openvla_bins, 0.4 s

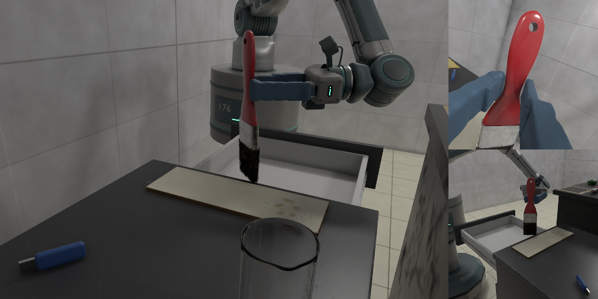R 48 -115 620, -100 4 -5, -6 -39 92, 27. Camera 293, 3 -93 -36

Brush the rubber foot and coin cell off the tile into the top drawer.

130 128 128 128 128 128 34
